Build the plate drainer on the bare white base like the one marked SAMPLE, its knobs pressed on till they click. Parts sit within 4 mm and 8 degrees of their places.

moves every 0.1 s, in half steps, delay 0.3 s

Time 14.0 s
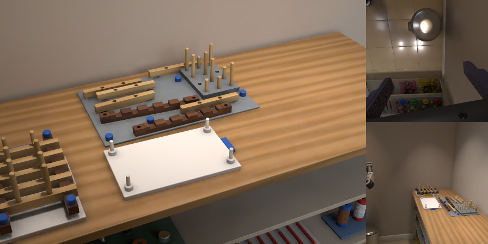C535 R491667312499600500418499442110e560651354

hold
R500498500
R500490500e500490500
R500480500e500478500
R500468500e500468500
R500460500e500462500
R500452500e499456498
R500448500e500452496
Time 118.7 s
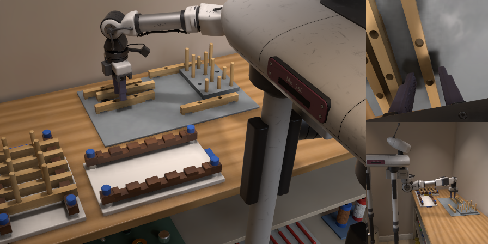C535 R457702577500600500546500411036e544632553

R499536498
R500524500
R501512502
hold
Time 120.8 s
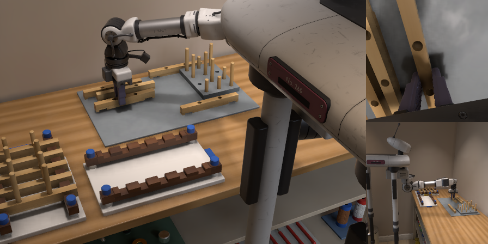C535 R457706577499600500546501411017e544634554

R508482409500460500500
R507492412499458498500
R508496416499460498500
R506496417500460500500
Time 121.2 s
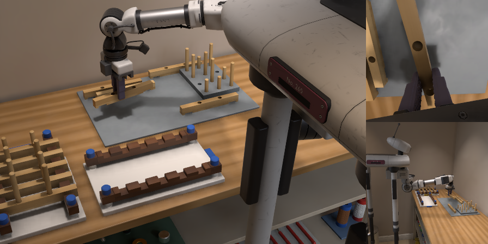C535 R458695564499600501560501420017e548626553

R507498419498460501500
R508498421497460499500e498504501
R508498424499460498500
R506498425500458500500
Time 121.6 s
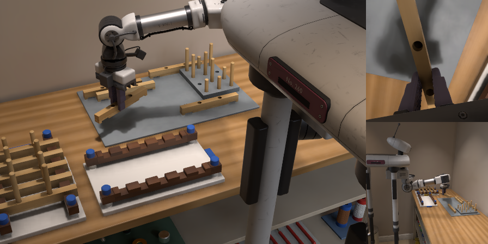C535 R460693547499600501581501441017e549624553

R508498424500458500500
R507498422500460500500
R507498422500460500500
R506498420499460498500
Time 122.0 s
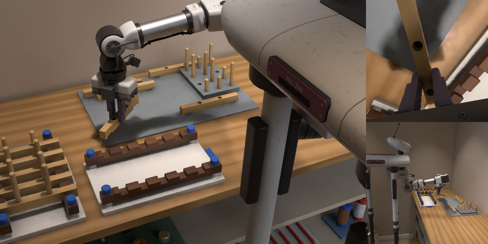C535 R461693530499600501594501467017e548624553

R507498419499460498500
R508498416500460500500
R508498414498460501500
R507500412498460501500
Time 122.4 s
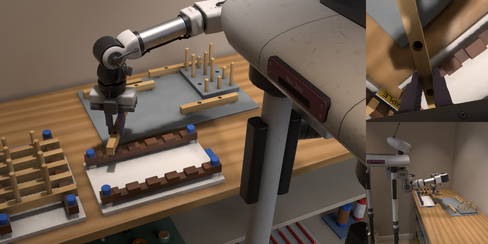C535 R463693514499600501600501496017e544623552

R507508415500464500500
R507518426500470500500e457514485
R506524451499480498500
R504522476
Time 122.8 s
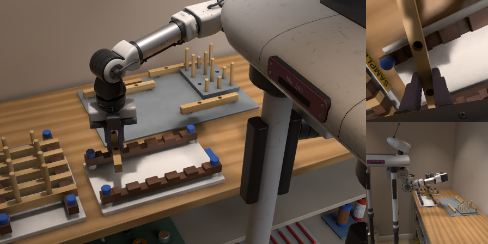C535 R464693496499600500597501524017e537623549

R502514492500498500500
hold
hold
hold
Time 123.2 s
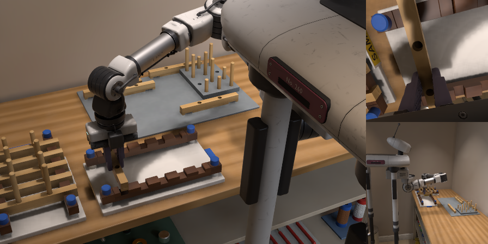C535 R465697485500600500592500539017e530625547

R498504501
R498510501500498500500
R499516498
R500518500
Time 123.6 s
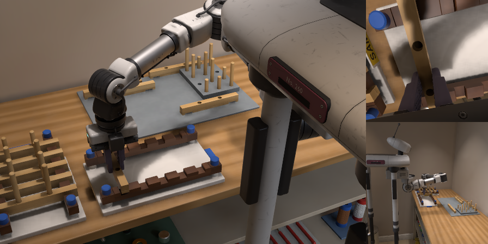C535 R465698485500600500592500539017e530626547

R500516500
R500512500
hold
R500502500
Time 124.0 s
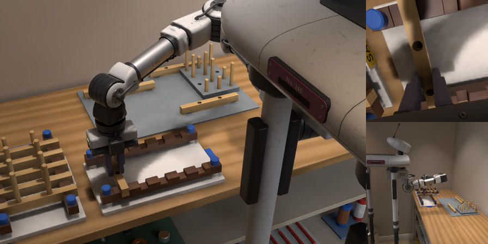C535 R465701485500600500592500540017e529627547

hold
hold
R500502500500500500519
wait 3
R500500500
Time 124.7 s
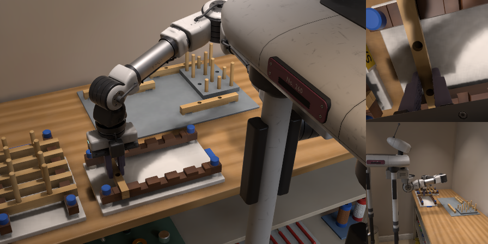C535 R465702485500600500592500540017e529628547

hold
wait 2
R500482500
R502464503
R513454520500494500500
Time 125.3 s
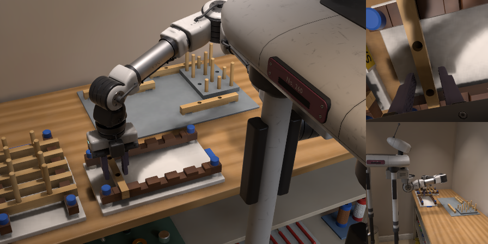C535 R465702485500600500592500540036e529628547

R527458542500484500500
R543472567500472500500
R556490583500464500500
R560500585500462500500
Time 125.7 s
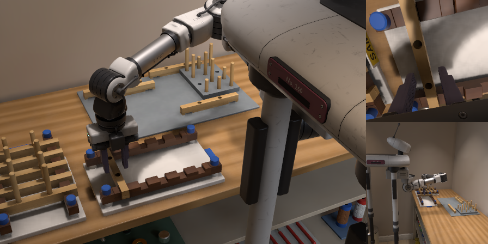C535 R466696486499600500591500541036e531625548

R558504582500460500500
R554504580500460500500e597522518
R553504578500460500500
R550504577502460499500
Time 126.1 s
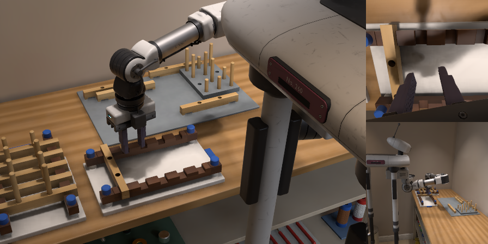C535 R477693502499600500579501561036e550624553

R551504575502460499500
R549504573502460499500
R549504573500460500500
R548504571500460500500
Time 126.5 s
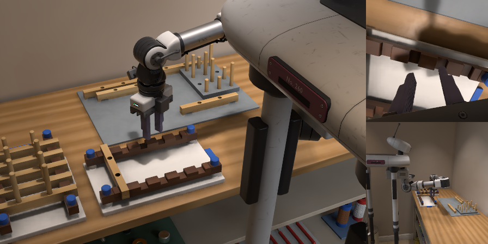C535 R488693518499600500559501581036e570628556

R548504571500460500500
R549504573502460499500
R549504573502460499500
R549504573502460499500
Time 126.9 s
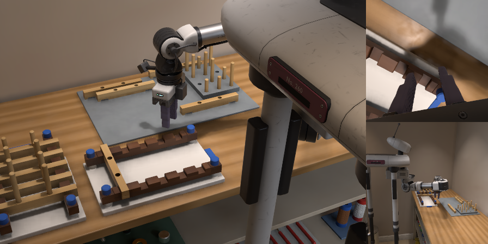C535 R498694533499600500534500594036e586631554

R551504575500460500500
R553504578500460500500e552516481
R555504581500460500500e547520481
R557506585502460499500
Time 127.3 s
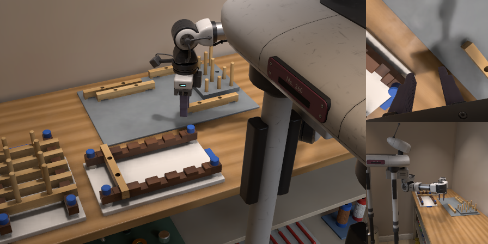C535 R508695548500600500506500600036e599633551

R557508585502460499500
R552516576502466499500
R544522564500472500500
R527526542500482500500
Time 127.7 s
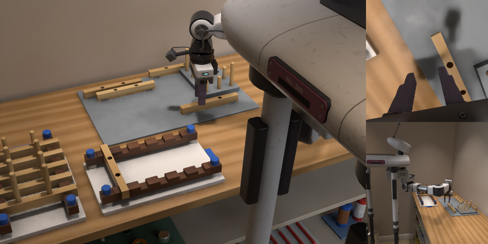C535 R520696565500600500478500597036e609637547

R513524520
R503514505
R501504502
hold
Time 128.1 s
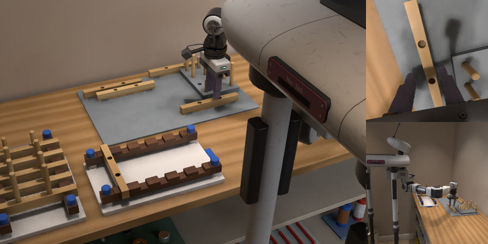C535 R529700578500600500459500591036e613639545

hold
R500518500
R499534498
R499536498
R500524500
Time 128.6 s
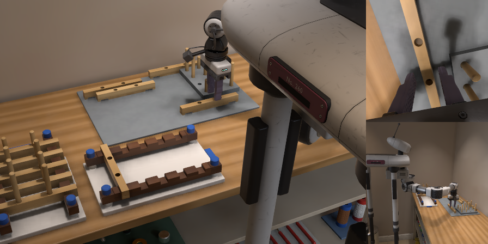C535 R529702579500600500458500591036e613640545

R500512500
hold
hold
R500500500500500500464
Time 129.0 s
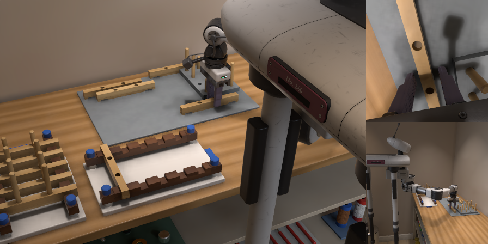C535 R529708579500600500458500591036e613643545

hold
hold
hold
hold
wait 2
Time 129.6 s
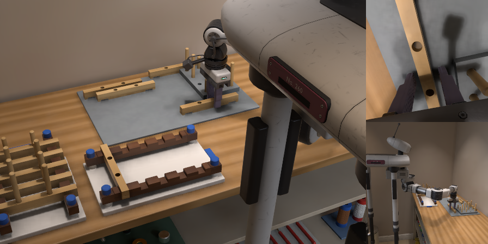C535 R529708578500600500458500591031e613643545

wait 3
R500486500
R499470498500498500500
R491446487500494500500
R480434470500488500500
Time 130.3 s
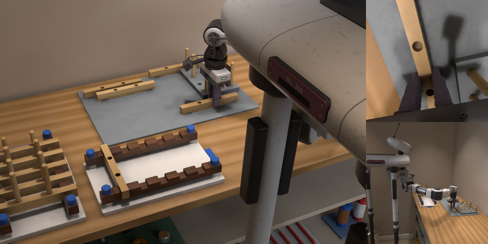C535 R529708578500600500458500591017e613643545

R465438449500476500500
R453456431499468498500
R448474424500464500500
R449488425500462500500
